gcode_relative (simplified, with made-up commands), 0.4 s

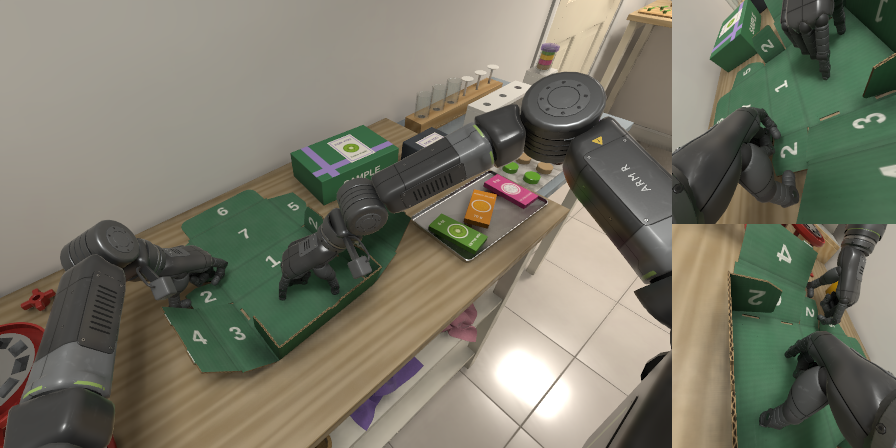R 523 -10 16, 1 1 -100, 54 84 1, 61, tips 16 -6 124, 14 95 126, 6 44 74, -10 40 66, -22 39 60. L 641 149 26, -2 8 -100, -27 96 8, 31, tips 14 -14 108, 16 -77 108, 6 -44 74, -10 -40 66, -22 -39 60. Base. Camera 167 178 585, 57 -43 -70, -63 -77 -4

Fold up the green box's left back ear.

T1 G91 G1 X0.0 Y-1.7 Z0.0 A0.0 B0.0 C0.0 S45.4
T1 M100 (index) 0.5 1.2 -0.2
T2 G91 G1 X-0.6 Y-2.7 Z25.7 A4.0 B1.2 C0.1 S24.6
T2 M100 (thumb) 2.0 -2.0 -1.0
